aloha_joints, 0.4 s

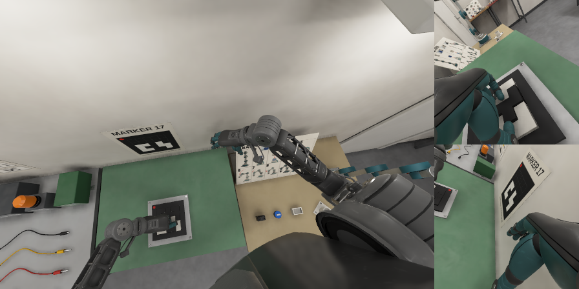R joints -16 28 -4 139 37 -81 -13, 362 -188 227, 0 0 -100, 76 65 0, 96, tips 15 -12 123, 21 106 124, 4 106 125, -13 107 122. L joints 11 55 -55 102 86 -60 -91, 273 210 17, -2 -1 -100, 42 91 -2, 27, tips 15 -18 107, 17 -76 108, 6 -45 63, -10 -42 57. Torso joints 552. Base. Head -34 69. Camera 206 -32 840, 30 -20 -93, -56 -83 0
[0.198, 0.962, -0.962, 1.782, 1.498, -1.048, -1.587, 0.28, 0.015, -0.018, 0.107, 0.017, -0.076, 0.108, 0.006, -0.045, 0.063, -0.010, -0.042, 0.057, -0.271, 0.481, -0.073, 2.423, 0.651, -1.407, -0.226, 1.00, 0.015, -0.012, 0.123, 0.021, 0.106, 0.124, 0.004, 0.106, 0.125, -0.013, 0.107, 0.122, 0.552, 0.000, 0.000, 0.000, -0.600, 1.201]

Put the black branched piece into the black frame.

[0.199, 0.968, -0.960, 1.792, 1.499, -1.050, -1.581, 0.29, 0.017, -0.018, 0.107, 0.017, -0.076, 0.108, 0.006, -0.043, 0.071, -0.010, -0.041, 0.062, -0.271, 0.481, -0.073, 2.423, 0.651, -1.407, -0.226, 1.00, 0.015, -0.012, 0.123, 0.021, 0.106, 0.124, 0.004, 0.106, 0.125, -0.013, 0.107, 0.122, 0.552, 0.000, 0.000, 0.000, -0.601, 1.200]
